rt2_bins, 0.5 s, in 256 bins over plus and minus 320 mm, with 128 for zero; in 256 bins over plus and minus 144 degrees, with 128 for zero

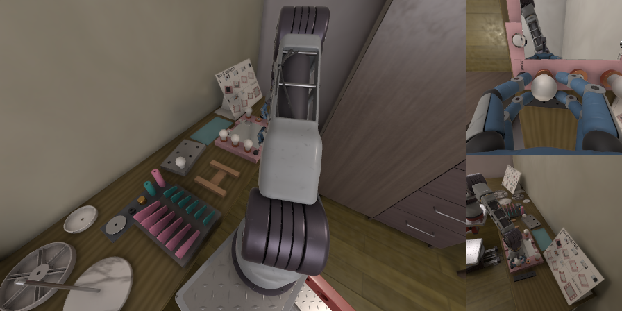R 695 -585 79, 0 0 -100, 97 24 0, 38, tips 18 -27 146, 18 27 147, -18 27 146, -18 -27 146. Base. Camera 296 132 571, 49 -50 -72, -71 -70 0

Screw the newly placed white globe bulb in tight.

0 128 128 128 128 128 127 198 128 130 128 128 126 128 128 127 128 128 130 128 128 128 128
